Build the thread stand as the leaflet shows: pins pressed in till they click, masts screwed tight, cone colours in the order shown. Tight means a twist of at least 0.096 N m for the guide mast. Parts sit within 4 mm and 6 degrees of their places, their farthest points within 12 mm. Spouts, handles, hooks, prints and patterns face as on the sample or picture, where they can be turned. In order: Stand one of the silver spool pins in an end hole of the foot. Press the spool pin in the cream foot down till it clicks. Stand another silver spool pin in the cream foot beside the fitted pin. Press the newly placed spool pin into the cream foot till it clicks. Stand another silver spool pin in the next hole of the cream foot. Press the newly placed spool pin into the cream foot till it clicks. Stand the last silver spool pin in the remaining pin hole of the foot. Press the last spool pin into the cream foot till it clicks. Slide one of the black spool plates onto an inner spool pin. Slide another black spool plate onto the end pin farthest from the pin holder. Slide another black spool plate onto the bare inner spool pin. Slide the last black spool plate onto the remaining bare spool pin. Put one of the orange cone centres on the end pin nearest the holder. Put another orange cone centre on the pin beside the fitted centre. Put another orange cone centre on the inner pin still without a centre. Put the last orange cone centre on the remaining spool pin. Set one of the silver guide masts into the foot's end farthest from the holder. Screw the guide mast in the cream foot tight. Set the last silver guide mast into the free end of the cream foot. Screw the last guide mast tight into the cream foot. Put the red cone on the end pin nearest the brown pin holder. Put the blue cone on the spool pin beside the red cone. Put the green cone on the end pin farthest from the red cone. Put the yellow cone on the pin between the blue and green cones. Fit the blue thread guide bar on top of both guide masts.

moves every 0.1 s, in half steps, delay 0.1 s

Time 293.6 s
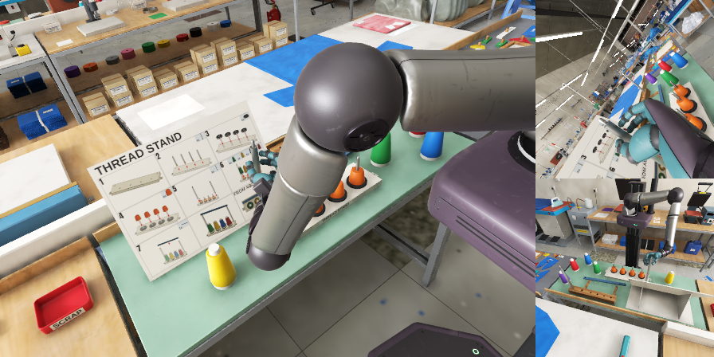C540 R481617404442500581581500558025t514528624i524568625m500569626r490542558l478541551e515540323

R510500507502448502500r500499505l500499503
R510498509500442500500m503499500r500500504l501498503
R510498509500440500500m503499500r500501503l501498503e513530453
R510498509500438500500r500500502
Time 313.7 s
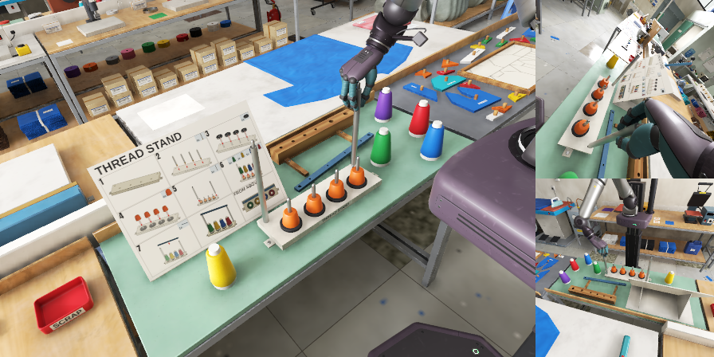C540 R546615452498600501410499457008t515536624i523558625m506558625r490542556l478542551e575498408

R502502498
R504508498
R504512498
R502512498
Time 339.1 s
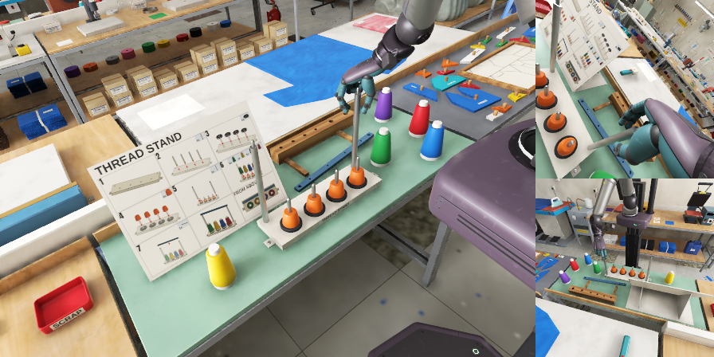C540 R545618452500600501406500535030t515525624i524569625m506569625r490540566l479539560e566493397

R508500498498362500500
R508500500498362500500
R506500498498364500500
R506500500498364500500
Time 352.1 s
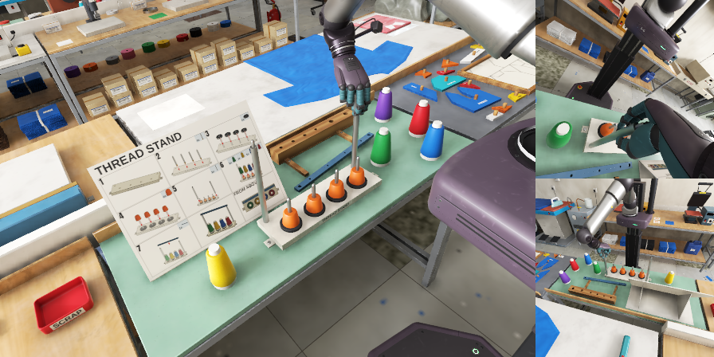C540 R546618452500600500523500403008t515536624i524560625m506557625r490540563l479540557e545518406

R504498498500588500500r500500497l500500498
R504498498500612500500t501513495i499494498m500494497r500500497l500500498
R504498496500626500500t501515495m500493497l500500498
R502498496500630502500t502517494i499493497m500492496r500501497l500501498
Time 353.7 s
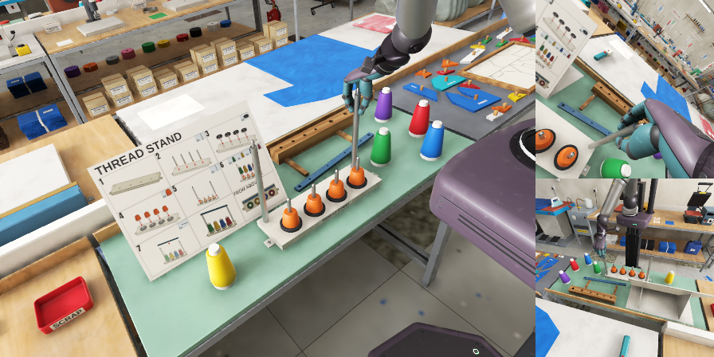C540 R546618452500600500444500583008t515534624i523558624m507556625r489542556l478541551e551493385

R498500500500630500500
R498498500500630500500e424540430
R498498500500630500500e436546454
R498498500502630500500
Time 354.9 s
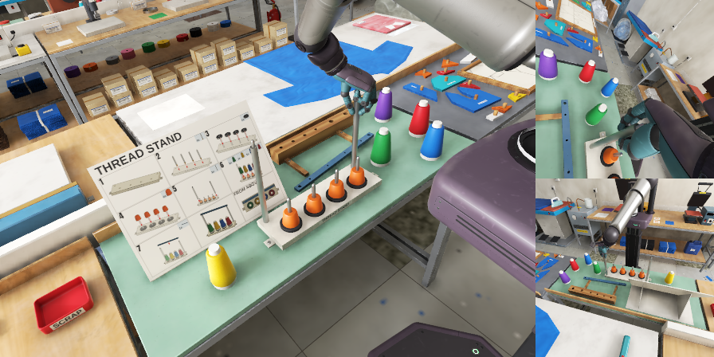C540 R546618452500600501599500484007t510536624i523558624m507558626r489542556l478541551e528516381

R502498500500542500500t511516495
hold
R504498500500504502500t512516495i499494498m499491496
hold
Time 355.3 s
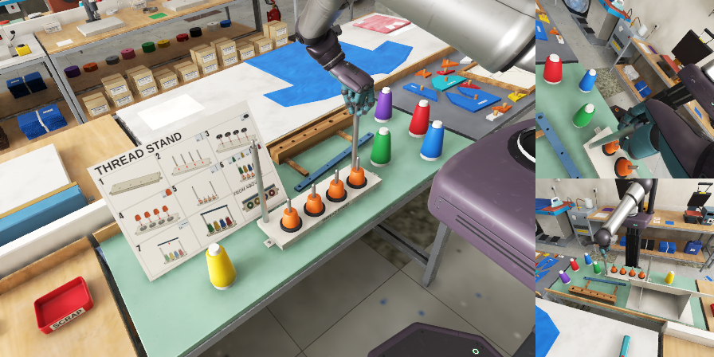C540 R546619451501600500588499452006t509537623i523559624m507557625r490543556l478541551e529520388

R504498502
Rt507509498i499495499m500497499
R506496502t501501500i500499500m500501501
Rt499498500i500501500m500504501
R506494502t499496499i500503499m500506500
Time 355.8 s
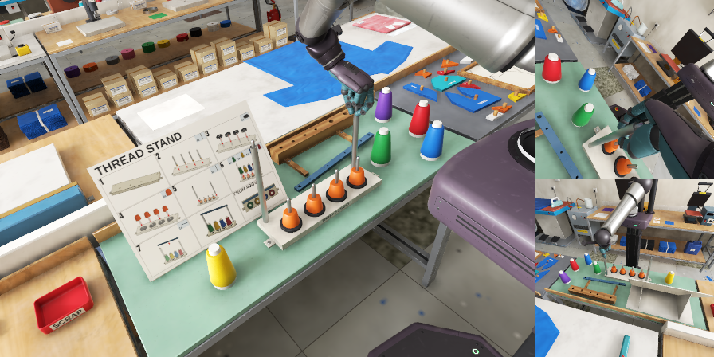C540 R546618451500600500588500452006t510537624i524560625m506554624r490543556l478541551e529520388

R504496502500494500500t501491500i500508500m501512500r500499501l500499501
R504498502500478500500t504487500i500511500m501516500r500499502l500499504
R502502498502456500500t505489501i500506501m500512501r500498506l500499503
R502500496504430498500t504495501m500505501r500499504l501499506
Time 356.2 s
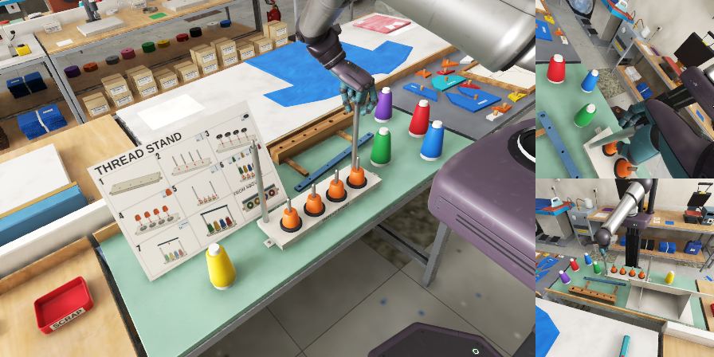C540 R546618452500600500591500458029t512526624i524569625m507569625r490542557l478540553e529520387

R502498496506412498500r501497504l501499504
R502496498508402498500r500498503l501499504
R504496498512400501500i500501500m500499500r500499503
R504498498514400503500
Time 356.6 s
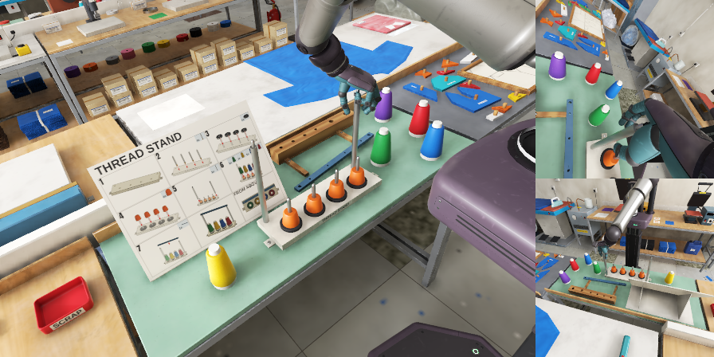C540 R546618452500600503600500509032t515523624i524570626m506571625r490539563l479539558e527514377

R506498496516402507500l500500501
R506498498517404511500r500501502
R508498498519404515500
R508498498521406519500
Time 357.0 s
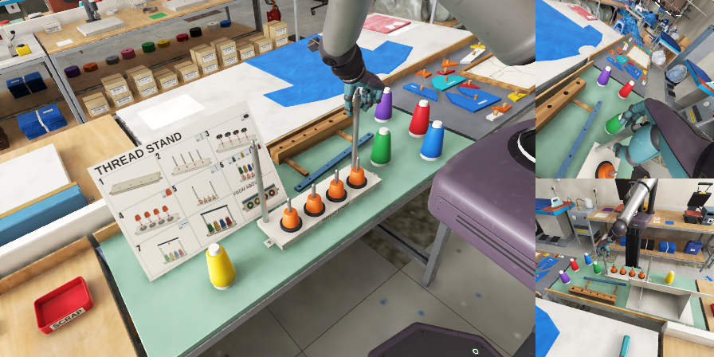C540 R546618452491599510578501563033t515523624i524571626m506570625r490540565l478539560e530505366

R508498498519408525500
R510498501516412531500e548472569
R510498503514414535500e560482604
R510498503510418541500e571498628
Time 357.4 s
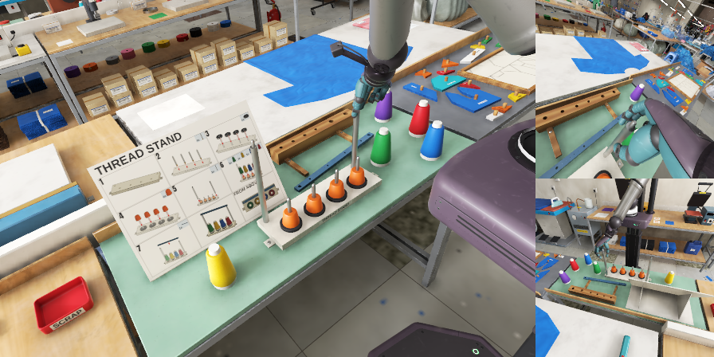C540 R546618452471595510533500594033t515523624i524571626m506570625r490540566l478539560e536499369

R510498503505422546500e580514643
R510500503499426550500e584534649
R512502505493430554500e584554647
R510502507487434555500e584570639
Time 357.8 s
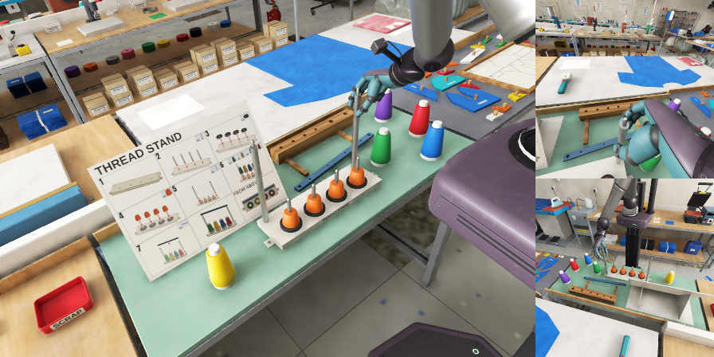C540 R546618452446584493487500599033t515523624i524571626m506570625r490540566l478539560e548500392

R512504507481442557500e583584627
R512504507475448559500e580594615
R512506507469456558500
R510506507465462558500
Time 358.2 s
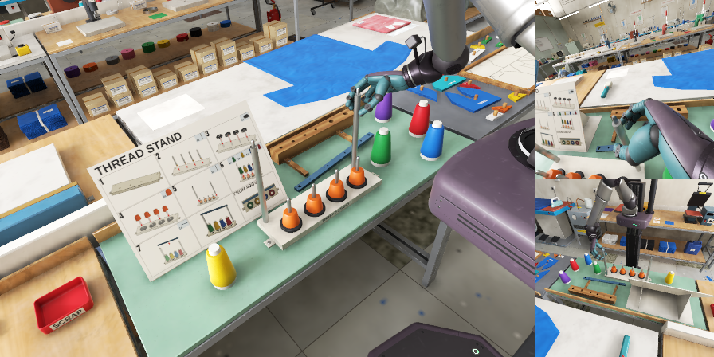C540 R546617452429560463453500588033t515523624i524571626m506570625r490540566l478539560e562513414

R508508506463468558500
R506508504459476558500
R504508502461482552500e589592551
R504508500466490542500e590570537
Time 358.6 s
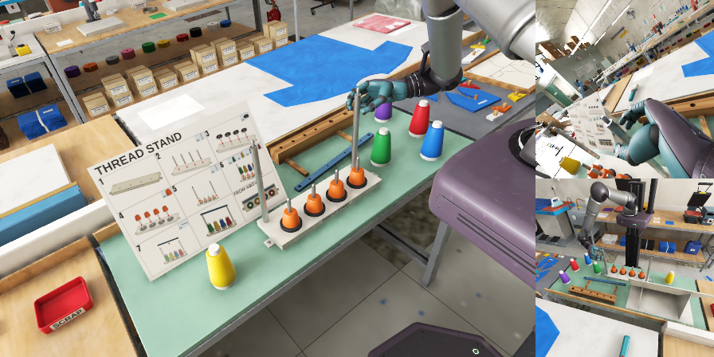C540 R547617453424523439437501578033t515523624i524571626m506570625r490540566l478539560e574531428

R504504500476496531500e579548524
R502502500487498517500
R500500500494500508500
hold
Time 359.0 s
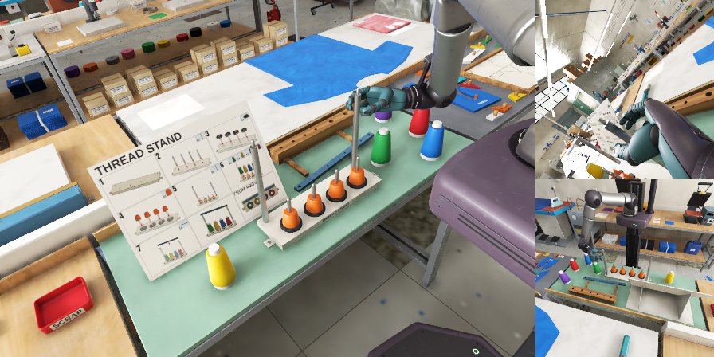C540 R547617453425501434434500575033t515523624i524571626m506570625r490540566l478539560e588541433

R500498498
hold
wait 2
R498500498
hold
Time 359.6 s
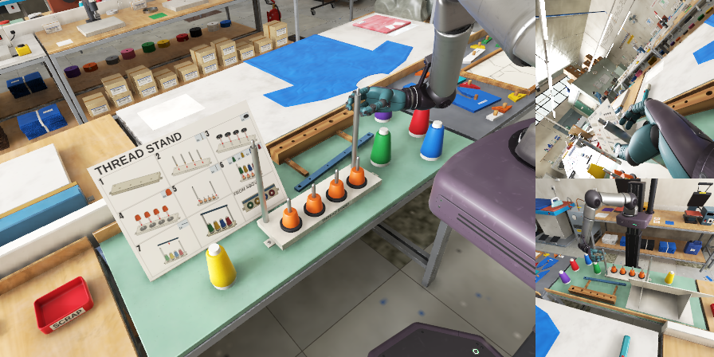C540 R547617453424500435435500576033t515523624i524571626m506570625r490540566l478539560e588541433

hold
hold
R500498498t500504500i500495500m500496500
Rt500506500i500494500m500495500
Ri500494500m500495500
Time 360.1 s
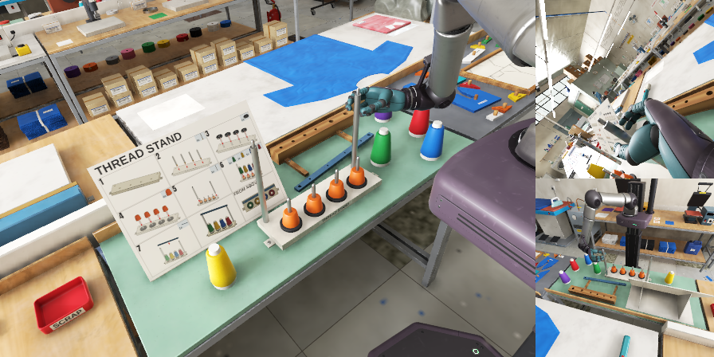C540 R547618453424500435435500576029t515525625i524568626m506568625r490540566l478539560e588541433

Rt500505500i500494500m500495500
Rt500504500i500494500m500495500
Rt500504500i500494500m500495500
Rt500505500i500494500m500494500
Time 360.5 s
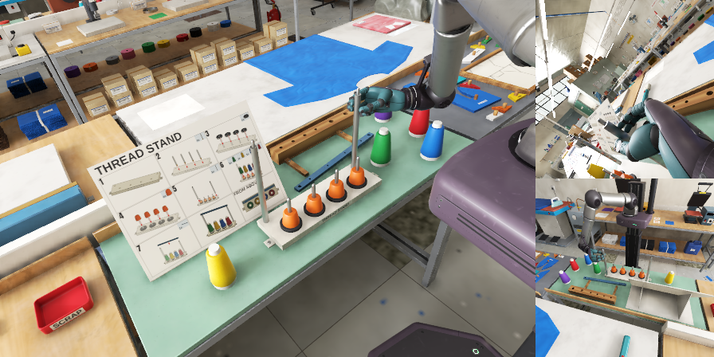C540 R547617453424500435435500576016t515531625i524561626m506562626r490540566l478539560e588541433

Rt500501500i500498500m500494500
Rt500504499i499496499m500498499
Rt502517494i498490496m499493496r500500498l501500498
Rt503529488i497485494m499488493r500500497
Rt504533485i497482492m499485492l501500497
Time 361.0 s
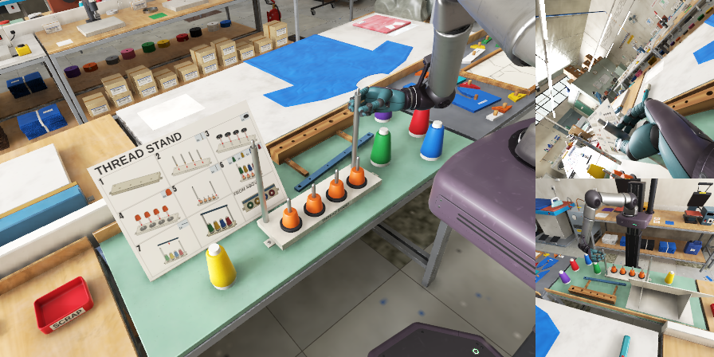C540 R547617453424500435435500576011t515533624i524559626m506559625r490540565l479539559e588541433

Rt504531486r500500497
Rt504531486r500500497l501500497
hold
Rr500500497l500500498
Rl500500498
